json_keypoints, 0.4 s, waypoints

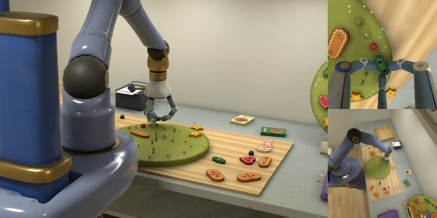R 576 57 48, 0 0 -100, 99 -12 0, 27, tips 0 -23 132, 19 11 132, -17 10 131. Base. Camera -1008 -715 650, 86 41 -30, 43 -90 2
{"arm": {"points": [576.0, 56.9, 167.9, 552.8, 59.9, 47.9, 599.4, 54.3, 47.9], "thumb": [0.0, -22.6, 132.2], "index": [18.7, 11.3, 132.1], "middle": [-17.5, 9.7, 131.2]}, "base": [0.0, 0.0, 0.000]}

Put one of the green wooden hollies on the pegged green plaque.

{"arm": {"points": [575.4, 57.0, 164.6, 552.3, 59.7, 44.7, 597.3, 54.3, 44.5], "thumb": [0.0, -21.6, 131.9], "index": [18.0, 10.4, 132.3], "middle": [-17.3, 9.6, 131.2]}, "base": [0.1, 0.1, 0.000]}
